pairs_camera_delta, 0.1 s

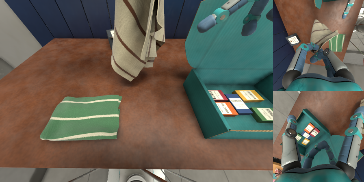R 190 -81 133, 1 61 80, 4 -79 61, 92, tips 0 -75 123, 96 0 109, 0 30 123, 16 0 92. L 24 -238 69, 3 45 89, 66 66 -35, 64, tips 0 -19 95, 8 0 120, 0 -97 107, -6 0 119. Base. Head 0 52. Camera 287, 0 -61 -79

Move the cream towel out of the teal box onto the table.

R: position x=+0 y=+0 z=+0 grip=+1 thumb thumb_x=+0 thumb_y=+0 thumb_z=+0 index index_x=+1 index_y=+0 index_z=-1 middle middle_x=+0 middle_y=-1 middle_z=+0 ring ring_x=+0 ring_y=+0 ring_z=+0 | L: position x=+0 y=+0 z=+0 grip=+1 thumb thumb_x=+0 thumb_y=+0 thumb_z=+1 index index_x=-7 index_y=+0 index_z=-3 middle middle_x=+0 middle_y=-1 middle_z=-1 ring ring_x=+8 ring_y=+0 ring_z=-5 | base forward=+0 left=+0 turn_left=-0.2
